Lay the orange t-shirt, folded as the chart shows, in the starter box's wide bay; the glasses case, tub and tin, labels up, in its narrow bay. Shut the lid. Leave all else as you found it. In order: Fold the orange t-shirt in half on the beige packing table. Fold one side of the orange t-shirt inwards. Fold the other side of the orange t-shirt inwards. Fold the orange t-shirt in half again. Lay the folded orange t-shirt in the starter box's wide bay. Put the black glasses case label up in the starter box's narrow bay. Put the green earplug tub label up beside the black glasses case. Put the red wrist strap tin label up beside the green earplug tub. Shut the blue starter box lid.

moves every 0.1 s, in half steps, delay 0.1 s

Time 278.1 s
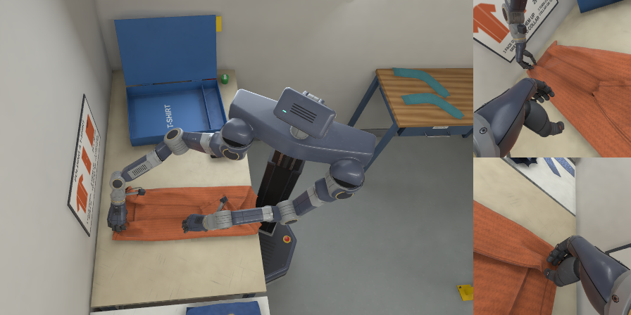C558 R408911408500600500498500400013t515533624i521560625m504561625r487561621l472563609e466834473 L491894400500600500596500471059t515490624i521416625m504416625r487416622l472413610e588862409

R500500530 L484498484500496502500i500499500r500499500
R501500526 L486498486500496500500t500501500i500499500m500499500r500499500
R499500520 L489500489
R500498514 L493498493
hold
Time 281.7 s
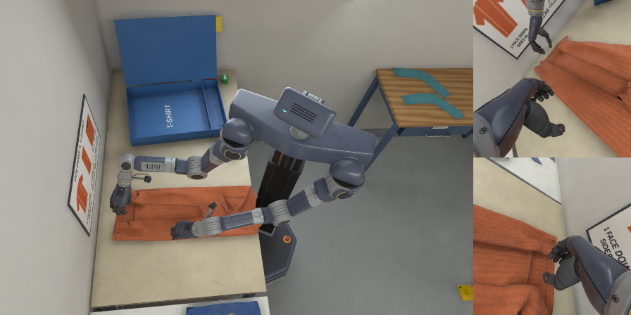C558 R410902424500600500473500404031t515524624i521570625m504570625r487571621l473573609e488860457 L480894392500600500597500475067t515494624i521412625m503412625r487412622l473410609e578855405

R516482534500526500500t500494500i500506500m500506500r500505500l500505500 L489496494500498500500t500501500m501499500r500499500l500499500
R520482535500528500500t500499500i500502500m500502500r500501500l500501500 L487498494t501500500l500499500
R522484533500528500500t500493500i500507500m500507500r500507500l500507500 L487498494t500501500i500499500m500499500r500499500l500498499
R522484533500528500500t500499500i500502500m500502500r500502500l500503500 L489498494
R522486531500528500500t500491500i500508500m500508500r500509500l500506500 L491498495t500501500m500499500r500499500
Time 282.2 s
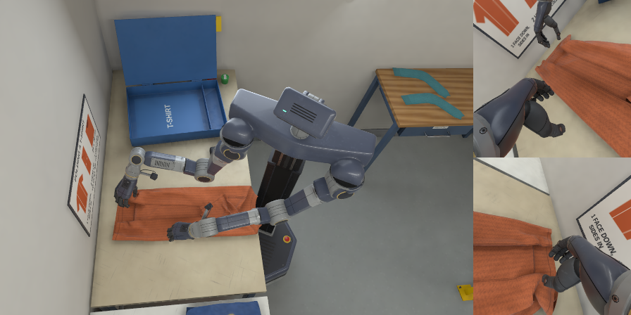C558 R414898433500600500451500413044t514518624i521576625m504577625r487577621l472579610e497864457 L476894391500600500597500476069t515495624i521411625m504411625r488411622l473410609e575852404

R524488531502528500500t501499500i500502500m500502500r500502500l500503500 L492498497
R526490532502528500500t501491500i500508500m500508500r500508500l500508500 L492498497t500501500i500499500m500499500r500499500l499496499
R528490530500528500500t500498500i500501500m500502500r500502500l500505500 L494498499i499500500r500501500
R529492528500526500500t500492500i500507500m500507500r500508500l501503500 L496498499500498502500t500501500i500499500m500499500r500499500
R527496526500524500500t500498500i500500501m500502500r500501500l500503499 L498498500t500501500i500499500
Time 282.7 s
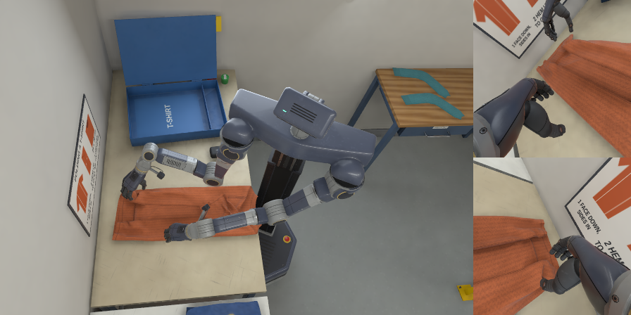C558 R421895441500600500429500429058t515511624i521583625m504584625r487584621l472587610e508868455 L474894390500600500597500476071t515496624i521410625m504410625r488410622l472409608e572849403

R523498521500520500500t500493500i500507500m500506500r500506500l500505498
R518498514500516500500
R513498508500510500500
hold
hold
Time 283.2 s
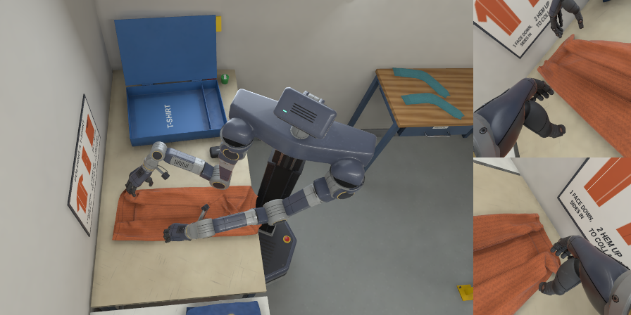C558 R425895445500600500420500440072t515503624i521590625m504590625r487591622l473589609e515870452 L473894390500600500597500477072t515497624i521410625m504410625r488409622l472408608e572849403

hold
L502498500
R502498498 B500500499
R503498496 L504498499500498500500 B500500498
R503498494500498500500 L506498497 B500500497
R503498494 L507500495 B500500497
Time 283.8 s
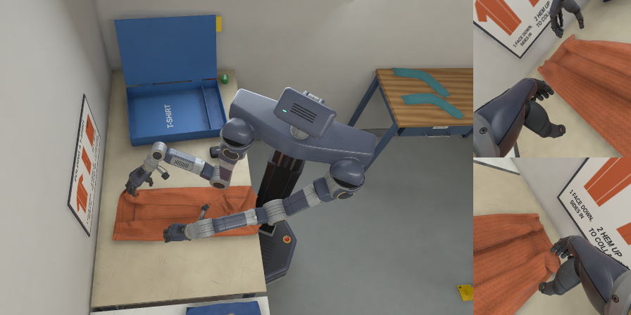C558 R425895445500600500420500440072t515503624i521591625m504590625r487591622l473589609e515870452 L473894390500600500597500477072t515497624i521410625m504410625r488409622l472408608e572849403

R503498492500498500500 L507500495500498500500 B501500496
R504498488500498500500 L507498493 B501500494
R502498486500498500500 L507498491500498500500 B500500493
R502498486500496500500 L509498491500496500500 B500500493
R504498486500496500500 L511498491 B501500492
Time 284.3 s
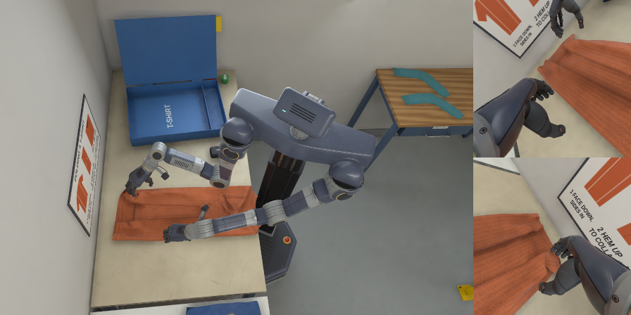C558 R425895445500600500420500440072t515503624i521591625m504590625r487591622l473589609e515870453 L473894389500600500597500477072t515497624i521410625m504410625r488409622l472408608e572850402

R504498482500496500500 L511498489498496500500 B501500491
R503498478500496500500 L510500485500496500500 B500500490
R503498478500496500500 L510498485500496500500 B500500490
R505498478500496502500 L512498485500496500500 B501500489
R505498476500496502500 L514498486500494500500 B501500488
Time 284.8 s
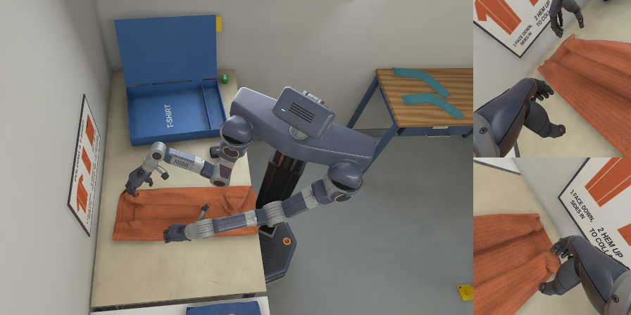C558 R425895444500600500420500440072t515503624i521591625m504590625r487591622l473589609e515870455 L473894389500600500597500477072t515497624i521410625m504410625r488409622l472408608e572851402

R503498474500494500500 L514500482500494500500 B501500487
R504498472498494500500 L516500482500494500500 B501500486
R504498470498494500500 L516498482500494500500 B501500485
R504498468500494500500 L517498480500494500500 B501500485
R504498468500494500500 L517498478500494500500 B501500484
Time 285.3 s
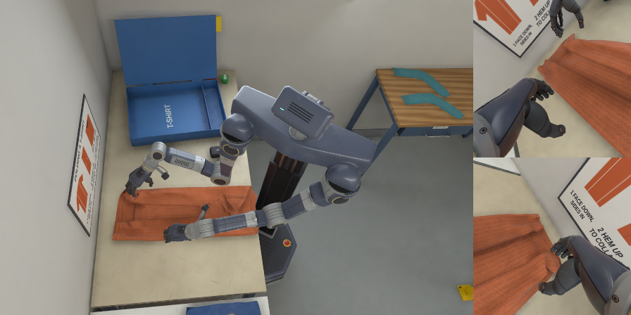C558 R425895444500600500420500440072t515503624i521591625m504590625r487591622l473589609e516870457 L473894389500600500597500478072t515497624i521410625m504410625r488409622l472408608e572854401

R504498466500494500500 L517498476500494500500 B501500483
R505498464500492500500 L517498476500492500500 B501500483
R505498464500492502500 L519500476500492500500 B502500483
R505498462500492502500 L519498476498492500500 B502500482
R505500460500492500500 L519498474498492500500 B501500480
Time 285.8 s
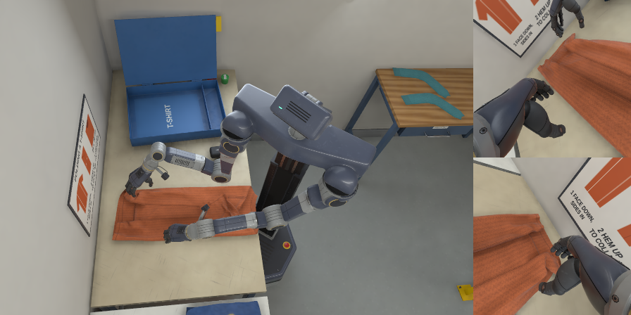C558 R425895444500600500420500440072t515503624i521591625m504590625r487591622l473589609e516870460 L473894389500600500598500478072t515497624i521410625m504410625r488409622l472408608e572856400

R505500460500492500500 L519498474500492500500 B501500480
R505498460500492500500 L519498474500492500500 B501500480
R505496458500492500500 L522500473500492500500 B502500479
R504498456500492500500 L522500469500492500500 B502500478
R504498454498492500500 L522498469500492500500e512508502 B501500478
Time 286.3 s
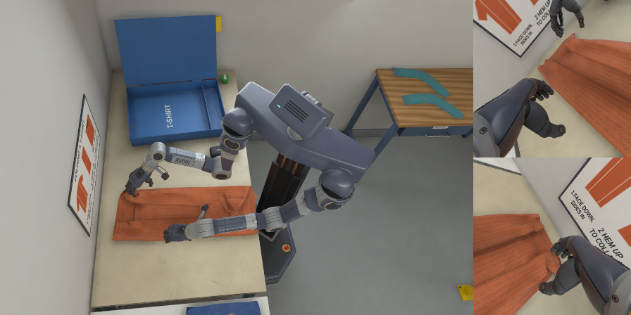C558 R425895444500600501420501440072t515503624i521591625m504590625r487591622l473589609e516870464 L473894389500600500598500478072t515497624i521410625m504410625r488409622l472408608e572858399

R506498452498490500500 L522498471500492500500 B501500478
R508498455500490502500 L524498473500492500500 B502500478
R506498454500490502500 L524500469500490500500 B502500477
R504498450500490500500 L523500467500490500500 B501500477
R504498450500490500500 L523498467500490500500 B501500476
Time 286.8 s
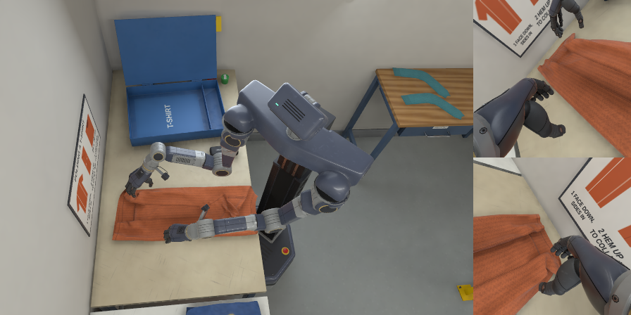C558 R425895444500600500420500439072t515503624i521591625m504590625r487591622l473589609e516870469 L473894389500600500598500478072t515497624i521410625m504410625r488409622l472408608e571861398

R506498450500490500500 L524498467500490500500 B502500476
R506498450500490500500 L524498467500490500500 B502500476
R506498450500492500500 L525500465500490500500 B502500475
R507498448500490502500 L527500465500490500500 B502500475
R507498448498490502500 L526498467500490500500 B502501475
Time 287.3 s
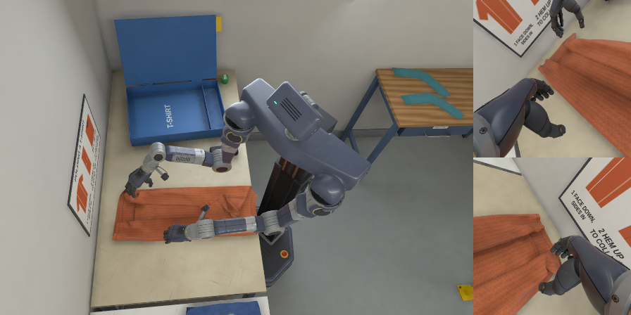C558 R425895444500600501420501440072t515503624i521591625m504590625r487591622l473589609e515869473 L473894389500600500598500478072t515497624i521410625m504410625r488409622l472408608e571863397

R507498448498490500500 L524498467500490500500 B501500475
R507498446500490500500 L525500465498490500500 B501500475
R507498448500490500500 L525498465498490500500 B502500475
R504498450500490500500 L527498465500490500500 B502500475
R505498446500490500500 L527500465500490500500 B502500475
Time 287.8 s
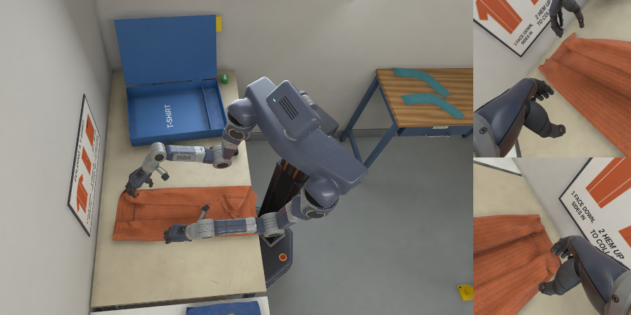C558 R425895443500600500420500440072t515503624i521591625m504590625r487591622l473589609e515869478 L474894388500600499598500478072t515497624i521410625m504410625r488409622l472408608e571866396

R507498446500488502500 L525500465500490500500 B502500475
R507498448500490502500 L525498465500490500500 B502500474
R507498448500490500500 L526498467500490500500 B501500474
R507498448500490500500e481494504 L526498467500490500500 B501500475
R507498448498490500500e481494504 L525500465500490500500 B502500476
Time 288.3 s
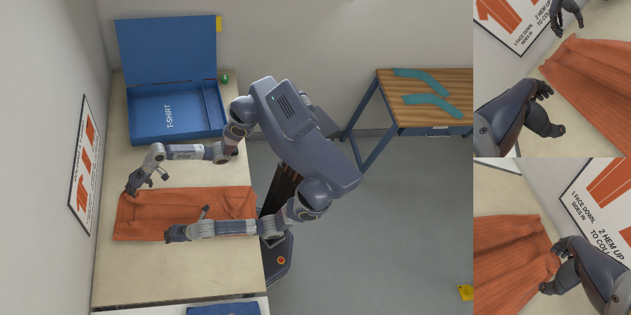C558 R425895443500600501421501439072t515503624i521591625m504590625r487591622l473589609e514868483 L474894389500600500598500478072t515497624i521410625m504410625r488409622l472408608e570868394

R506498450498490500500e482496500 L525500465500490500500 B502500476
R505500448500490500500 L525500465500490500500 B502500475
R507498448500490502500 L524498467500490500500 B502500475
R506496450500490502500 L524498469500490500500 B502500476
R506498450500490500500 L524498467500490500500 B501500477
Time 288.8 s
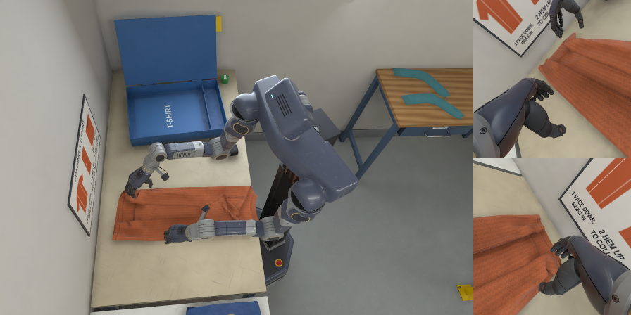C558 R425895443500600500421500439072t515503624i521591625m504590625r487591622l473589609e512867489 L474894388500600500598500478072t515497624i521410625m504410625r488409622l472408608e570869393

R506498450500490500500 L524500467500490500500 B501500477
R506498452500492500500 L522500469500490500500 B502500477
R506498454500492500500 L522498469500492500500 B502500477
R504500454498490500500 L520500468500492498500 B501500478
R504498454498490502500 L522500471500492500500 B501500478
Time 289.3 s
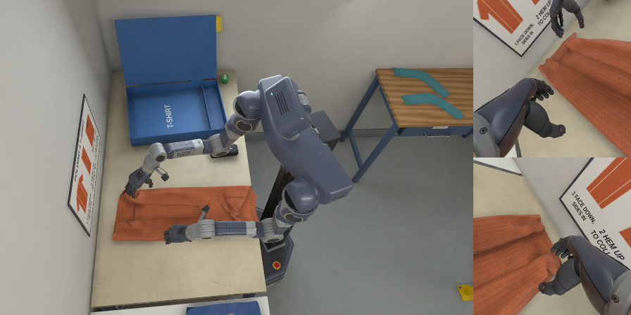C558 R425895443500600500421501439072t515503624i521591625m504590625r487591622l473589609e511865492 L474894388500600500598500478072t515497624i521410625m504410625r488409622l472408608e570870391

R508498457500492502500 L524498473500490500500 B502500479
R507498459500492500500 L522498473500490500500 B502500479
R503498458500492500500 L520500472500492500500 B501500480
R503498458500492500500 L518500472500492500500 B501500481
R505498460500492500500 L520500472500492500500 B501500481
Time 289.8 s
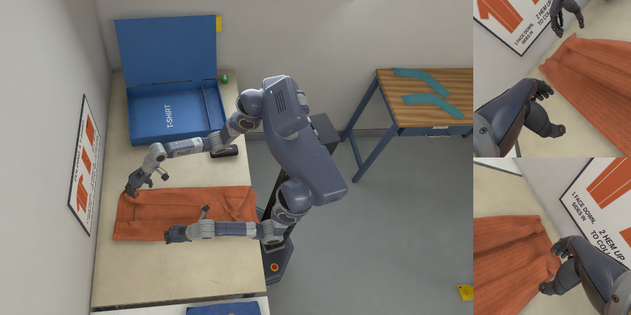C558 R425895443500600500421500439072t515503624i521591625m504590625r487591622l473589609e510864495 L474894388500600500598500479072t515497624i521410625m504410625r488409622l472408608e570870390

R505498462500492500500 L519498474500494500500 B501500481
R505498464500494500500 L517498476500494500500 B501501482
R505498464500494502500e484492498 L517500478500492500500 B502501483
R505500464500494502500 L517500478500492500500 B502500484
R504500468500494500500 L515500478500494500500 B501499485
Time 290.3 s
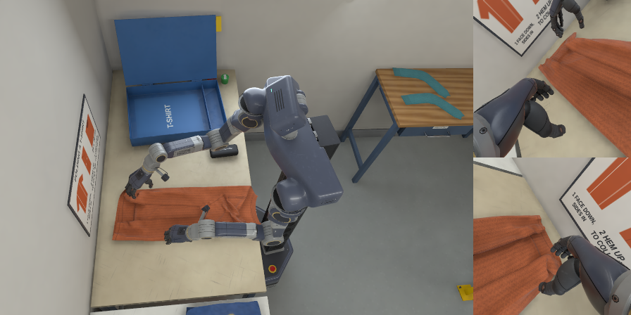C558 R425895442500600500421500439072t515503624i521591625m504590625r487591622l473589609e509862498 L474894388500600500598500479072t515497624i521410625m504410625r488409622l472408608e571871388

R504498470498494500500 L515498480500496500500 B501500485
R506498472498494500500 L516498482498494500500 B501500485
R506498472500494500500 L514498482498494500500 B501500486
R504498472500494500500 L513500481500496500500 B501500488
R503498476500494500500 L512500483500496500500 B501500488
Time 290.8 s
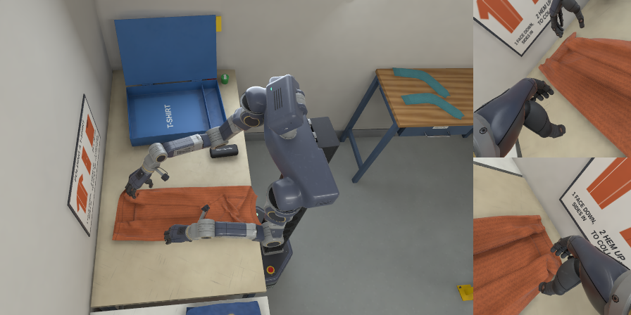C558 R425895442500600500421500439072t515503624i521591625m504590625r487591622l473589609e509861500 L474894388500600500598500479072t515497624i521410625m504410625r488409622l472408608e571870387

R503500476 L512500483500496500500 B500500489
R503498480500496502500 L512498487500496500500 B500500490
R505498480500496502500 L512498487500496500500 B501500491
R504498482500496500500 L510500487500496500500 B501500491
R502500484 L508500489500496500500 B501500492
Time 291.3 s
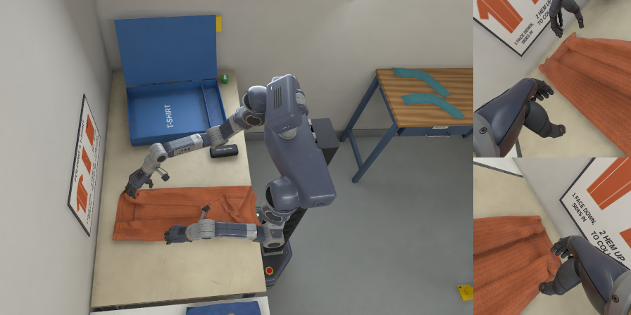C558 R425895442500600500421500439072t515503624i521591625m504590625r487591622l473589609e508860501 L474894388500600500598500479072t515497624i521410625m504410625r488409622l472408608e571870386

R502498486500498500500 L507498491 B500500493
R504498488 L507498493500498500500 B500500494
R503498490500498500500 L507500495500498500500 B500500495
R503498492 L507500495500498500500 B501500496
R501500494500498500500 L505500495500498500500 B500500497
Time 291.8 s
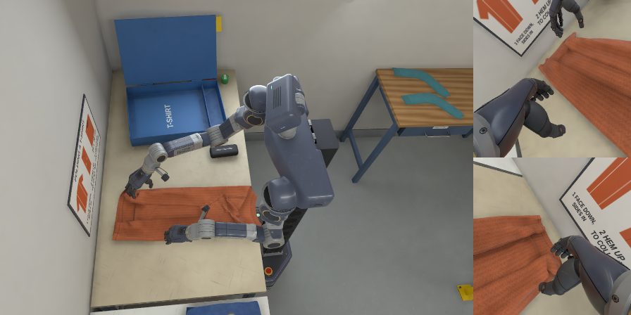C558 R425895442500600500421500439072t515503624i521591625m504590625r487591622l473589609e508859501 L474894388500600500598500479072t515497624i521410625m504410625r488409622l472408608e571870386

R501500496 B500500497
R503498496 L504498499
hold
hold
hold
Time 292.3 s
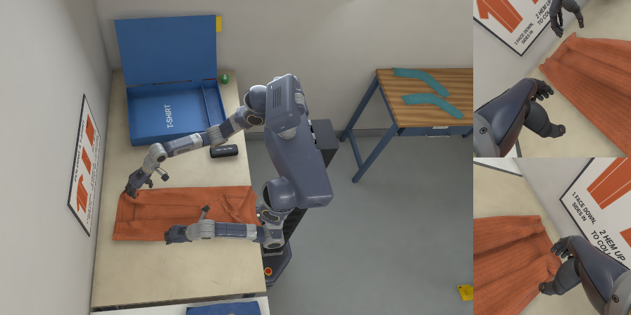C558 R425895442500600500421500439072t515503624i521591625m504590625r487591622l473589609e508859501 L474894388500600500598500479072t515497624i521410625m504410625r488409622l472408608e571870385

R500498500 L490500503
R496500499500502500500t500501500i500499500l499503499 L473500505i500501500m500501500r500501500
R492500501 L457500504
R490500501500504500500t500502500r500499500 L445500507500502500500t500498500l500501500
R488502500500504500500t500501500i500499500m500499500 L434502508t500499500
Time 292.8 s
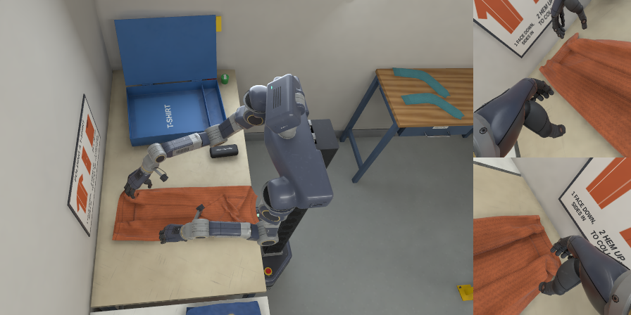C558 R424895442500600500420501440071t515504624i521590625m504590625r487591622l473590609e507858501 L467894389500600500598500478072t515497624i521410625m504410625r488410622l472408608e565870388

R488504500500504500500t500501500i500499500r500498500l500501500 L430504509t500498500i500501500r500501500
R486504498500504502500i500499500m500498500 L430504511500502502500t500499500m500501500l501501501
R484504498500506502500t500501500i500499500m501500500 L432504511t500498500i500501500r500502500l500501501
R484506500i500499500m500499500r500499500 L432506511t500499500i500501500m500502500
R484506500500504500500t500501500i500499500r500499500l500499500 L432508511500502502500m500501500r500502500
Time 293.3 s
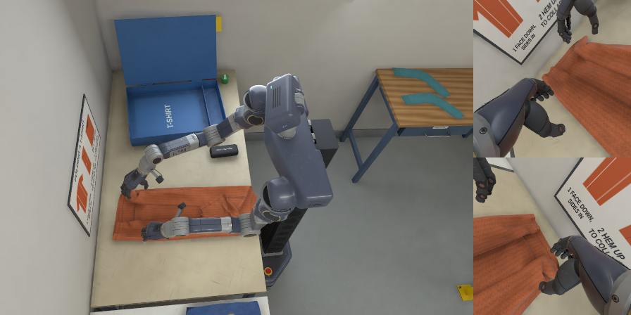C558 R419897442500600500417500444069t515505624i521589625m504589625r487589622l473590609e505857500 L448896391501600500597499477068t515495624i521411625m504411625r488411622l472410609e546869395

R484508500500504500500t500506500i500497500m500498500 L434510512t500499500i500502500m500501500r500501500
R482508500500506500500t500502500i500498500m500498500r500498500l500499500 L434510512i500501500r500501500l500501500
R482510500500506500500t500505500i500497500r500499500 L434510512t500494500i500503500m500502500
R482510500500504500500t500499500i500499500m500498500r500498500l500499500 L436512512500502502500t500499500i500501500m499500500r500501500
R480514497502504498500t500499500m500499500r500499500 L438518514i500501500m500502500r500501500l500499500
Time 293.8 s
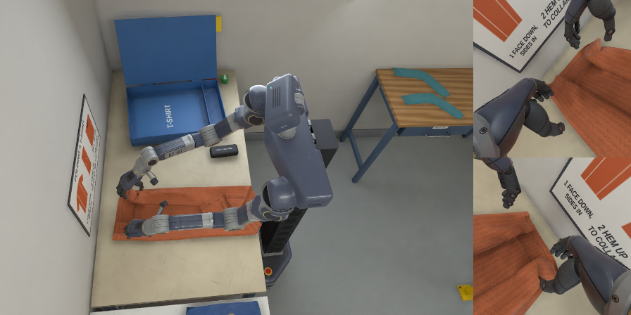C558 R414900442501600500415501447062t515509624i521585625m504587625r487587622l473589609e501855498 L429899394501600500597499476063t515491624i521414625m504413625r488413622l473415610e530863399

R480520497503506496500t500499500m500499500r500499500 L438522514501502504500t500501500i500501500r500501500l499497499
R480522499503506496500 L442524513r500501500
R482522500503504496500m500499500r500499500 L448524511t500499500r500501500l500498499
R486516498 L461520509
R492510499500502500500 L475514507500502502500
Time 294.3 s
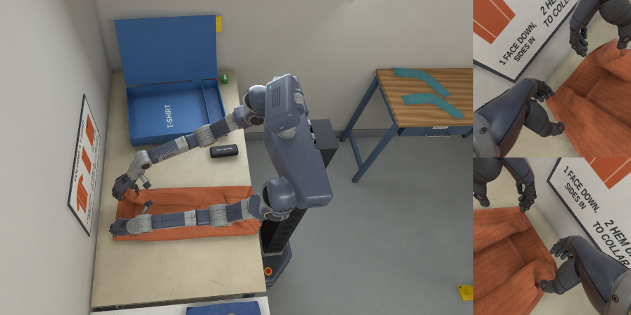C558 R408905441505600502413505451062t515508624i521585625m504585625r487586622l473588609e496851494 L412905397499600501597501474062t515492624i521415625m504414625r488414622l473416610e515854398

R498504500500502500500 L489506505
L498500502l499497499
R502498500 Ll499496499
Ll499497499
R502498500 Ll499496499
hold
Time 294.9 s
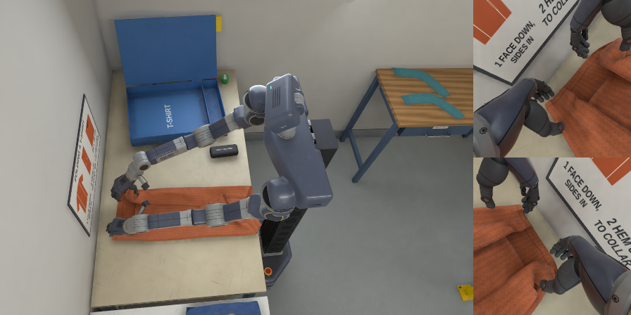C558 R407906441505600502413505452062t515508624i521585625m504585625r487585622l473588609e494849493 L410907398499600500596501473062t515491624i521415625m504414625r488414622l473415610e512851398

R504498503 Ll499497499
R504500503 L504498503l499498499
hold
hold
R502498500 Ll500497499
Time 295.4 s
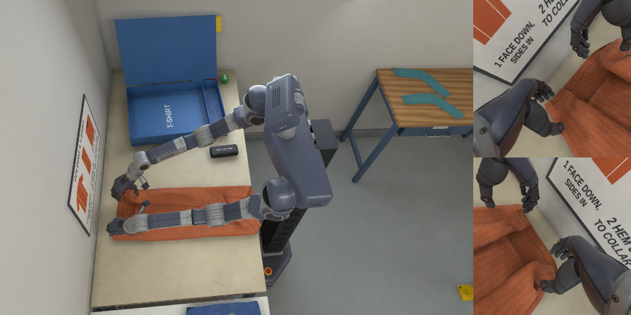C558 R407907442505600502413505452062t515508624i521585625m504585625r487585622l473588609e495849493 L410907399499600500596501473062t515491624i521415625m504414625r488414622l473415610e512851398

hold
L502500498
R502502500 L502502500l499497499
R502506500 L500504500
R502508500 L500508500
R502510500 L502510500l499497499
R502512500 L502512500
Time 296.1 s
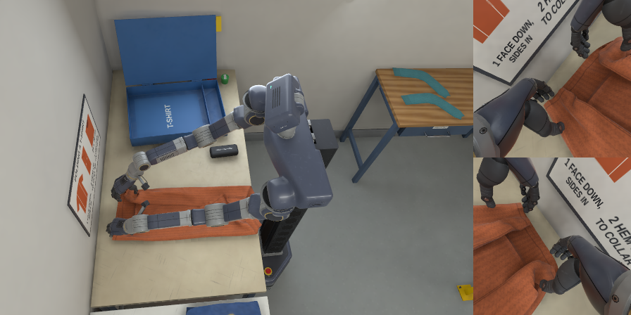C558 R407908442505600502413505452062t515508624i521585625m504585625r487585622l473588609e494849493 L409908398499600500596501473062t515491624i521415625m504414625r488414622l473415610e511851397

R502514500 L500512500
R504514501 L500512500
R502512498 L502512500l500497499
R502514498 L502512500l499496499
R502512500 L500510500l499497499
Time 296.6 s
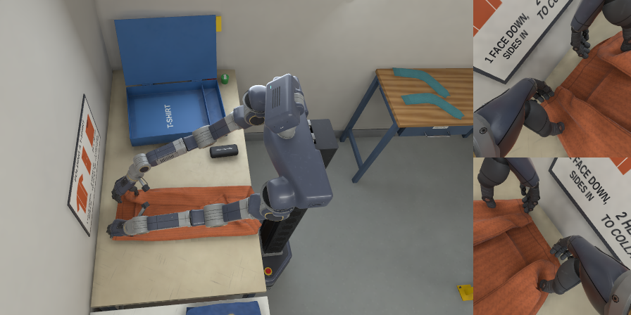C558 R407912442505600502413505452062t515508624i521585625m504585625r487585622l473588609e494849492 L409912399499600500596501473062t515491624i521415625m504414625r488414622l473416611e511850397

R502512500 L500510500l499496499
R502510500 L502508500
R502506500 L504508501
Rt500504500i500498500m500499500r500494500l500493500 Lt500497500i500502500m500501500r500506500l500504499
R504504501t500510500i500495500m500498500 Lt500491500i500505500m500502500l500506499
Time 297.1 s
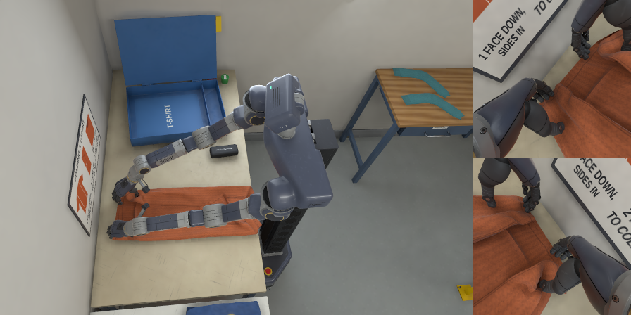C558 R407915442505600502413505452062t515508624i521585625m504585625r487585622l473588609e494849491 L409915399499600500596501473062t515492624i521415625m504414625r488414622l472412610e510849396

R504504501t501519499i500490500m500495500 L504504501t501483499i500509500m500505500
Rt502528495i500485499m500492499r500497500l500498500 Lt502473496i500514499m500508499r500503500l500502500
R506504501t502527494i500484498m500490499r500495500l500496500 L506502501t502473494i500515498m500510499r500505500l500504500
R506502501t501515496i500488498m500491499r500491500l500492500 Lt501483496i500512498m500509499r500508500l500507500
R506500503500500502500t500503499i500495499r500493500l500494500 L506502501t500495499i500506499r500506500
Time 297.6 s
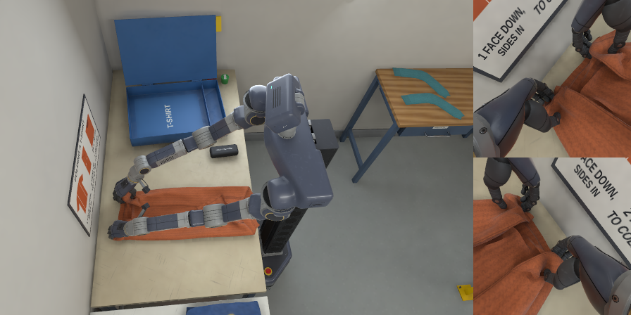C558 R407915442505600502413505452024t517535621i521571624m504576624r487578622l473580609e494849491 L409915399499600500596501473026t516467621i521429624m504423624r488422622l473420609e510850396

R506500503t499491503i500502501m500499500r500498500l500499500 Lt499508503i500498501m500501501r500501500l500501500
R506500501t498484504i500507502m500502501r500502500 L506500499t498516504i500494502
R506500501t498483504i500507502r500503500l500502500 L506500499t498517504i500494502m500499501
Rt499487503i500504501m500499501r500499500l500499500 L506502501t499512502i500497501m500502500r500501500l500502500
Rt499491502 L506502501500500500500t500508501r500502500l500502500
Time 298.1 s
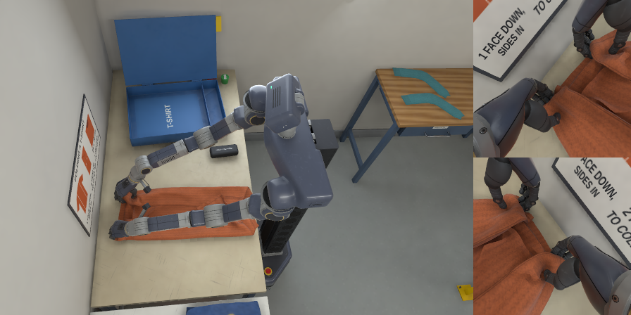C558 R407915442504600502413504452031t515527623i521571625m504574625r487574622l473576609e496850491 L409915399498600500596502473032t515474624i521429625m504426625r488426622l473424609e511850396

R506502501500500500500t500499501i500499500m500500499r500494500l500494500 Lt500499500i500502500m500501500r500507500l500507500
Rt501508499i500496500m500499500r500495500 Lt501491499i500505499m500501500
R506504503t502518496i500491498m500497499 L506502501t502482496i500509498m500503499
R506504501500500502500t503526492i499487497m500493499r500498500l500498500 Lt503473492i500513496m500506498
Rt503527490i499486496m500492498r500497500l500497500 L504502501t503474490i499514496m500508498r500502500l500501500
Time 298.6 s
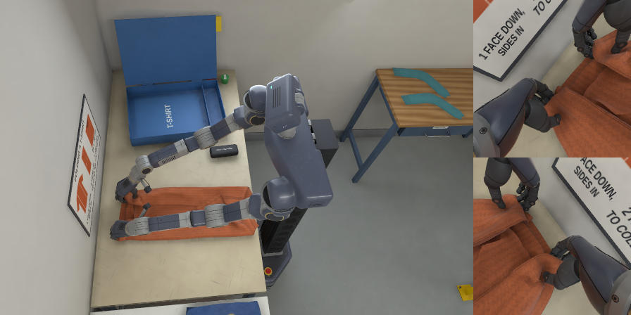C558 R408915442504600502412504452026t515529623i521568625m504572625r487568622l473570609e496851492 L410915399498600500596502473025t515470623i521433625m504428625r488432622l472431609e511851397

R504500501t502518493i500489497m500493498r500496500l500496500 Lt502482493i499511497m500507499r500503500l500502500
Rt501512495i500490497m500494498r500496500l500496500 L506500499i499511497m500506499r500503500l500503500
R506500501i500489497m500495499r500496500l500496500 Lt501487495i500512497m500505499r500503500l500504500
Rt501513494i499488496m500494499r500497500 L506502499t501485494i500513497m500506499r500503500l500504500
R504500501t501514494i499487496r500497500l500497500 L506502499i500513496r500504500l500503500
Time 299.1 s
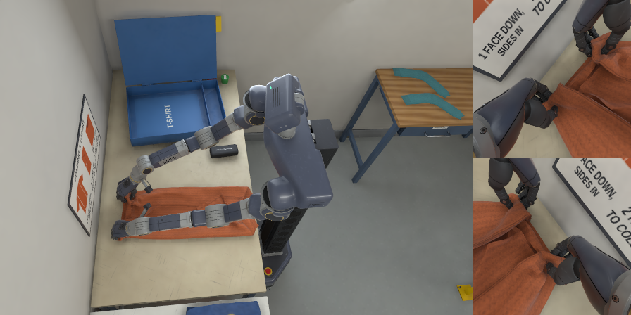C558 R409915442503600501412503452003t517545619i521562624m504564623r487563622l472565609e497852492 L410915399498600501596502473005t517457620i520438624m504435624r488436622l472434609e512851397

R504500501m500494499 Lt501484493i499514496m500506499l500503500
R506500501500500502500t501515493i500486496r500497500l500498500 L506502501t501483492i499515495m500507498r500504500l500503500
Rt501516493i500485495m501493498l500498500 L506502501t501482492
Rr500497500 Li500516495l500502500
Rt501517492i499485495l500498500 L506504499
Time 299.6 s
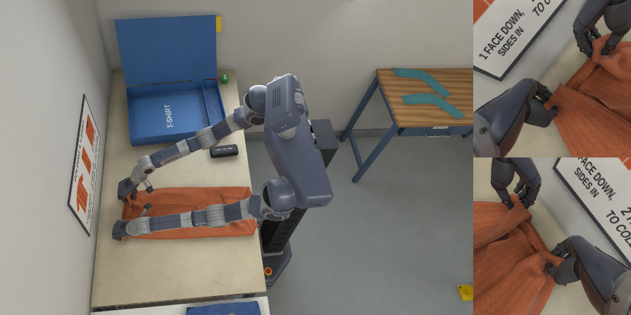C558 R409915442502600501412502452002t517545620i521561625m504562624r487560622l472561609e498853493 L411915399498600501596502473003t517457621i520439625m504438624r487440622l472439609e513852397

R506502501i499484495m500493498 L508504499t502481491m501507498r500502499e499498506
Rr500498499 Li500517494r500503499l500501500
Rt502518491m500492497r500498499l500499500
Rt502519491i500483494r500497499l500499500 Lt501480490i499517494m500507497l500501500
Lt501479490r500502500
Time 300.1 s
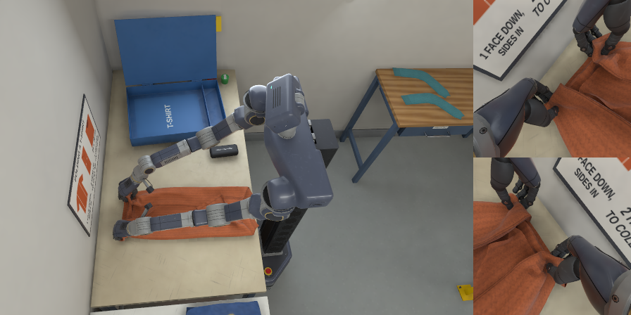C558 R409915442502600501412502452001t517545621i521561625m504561625r487557622l472558609e498853493 L411915399498600501596502474003t517457621i521439625m504439624r487442622l472441609e513852398

Rm500492497l500499500
Ll500501500
Rt501520490i499482493l500499500
Rr501498500
hold
R504498503500500500500 L504500499
R506492503500500502500 L506494499
R510482501499500504500m501492497 L510484499498500502500i499518493m500507497
R514470502497500506500 L516474500
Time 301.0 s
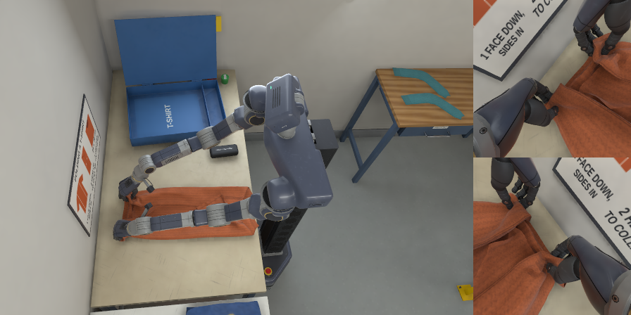C558 R410914442501600501412501452001t517545621i520561625m504561625r488557622l472557609e499854494 L412914399498600500596502473003t517456621i521439625m504439624r487443622l472442609e513852398

R520464503497500508500 L520466501499500504500r500502500
R524464503499500510500l500499500 L522464501499500506500
R526466501499500510500r500498499 L526466501499500508500
R528468502499500510500 L528468502499500510500
R532470502499500510500e530516514 L532470502499500510500
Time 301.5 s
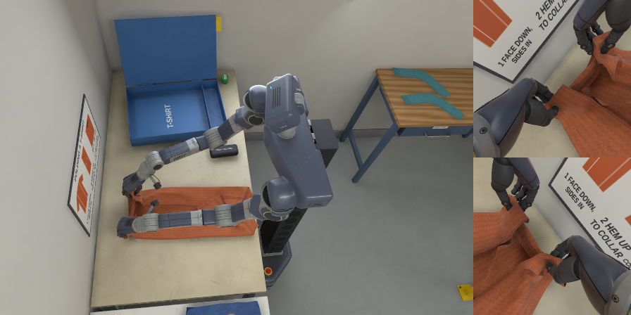C558 R415905443493600499413493452001t517545621i520561626m504560625r488556622l472556609e507859497 L417905399492600499596507473002t517456621i521439625m504440624r487444622l472442609e521858400

R534470502499500508500 L534470502499500508500t501479490
R536470503499500508500 L536470503499500508500
R536472503501500510500 L536472501499500510500m501507498
R536472501501500510500 L536472503501500510500l501501500
R536472501499500508500 L536472503501500508500t501479489
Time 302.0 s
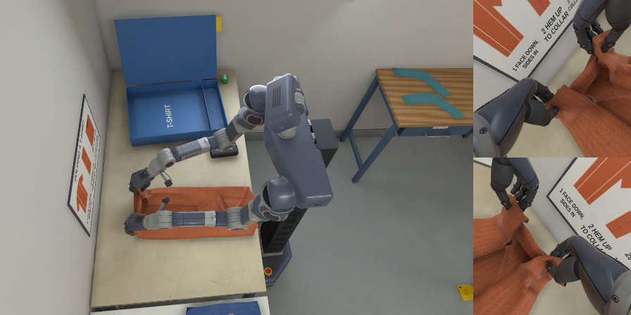C558 R424897444483599498414484452000t517545621i520561626m504560625r488556622l472556609e518864500 L426898400483599498595516473002t517456622i521439626m504440625r487444622l472442609e533864400

R536472503499500508500 L534472502499500508500t501478489i499519493m500507497
R534472502499500508500 L534472502499500508500
R532472502499500510500 L534472502499500508500r500502499
R534472502499500510500 L534470502499500508500m500508497l500501500
R534470502499500508500 L532470502499500510500
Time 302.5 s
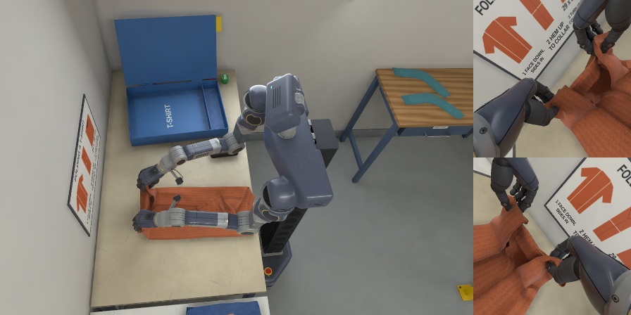C558 R432890444475597497415476452000t517545621i520561626m504560625r488556622l472556609e529868499 L434890401475597497594523473002t517456622i522439626m504440625r487444622l473443609e544868397

R534470502501500508500 L532472502499500510500
R534472502501500508500 L534472502499500508500
R534472502499500508500m500492496 L534472502499500508500
R532472504499500508500 L532472502499500508500
R530474502499500508500 L530474502499500508500
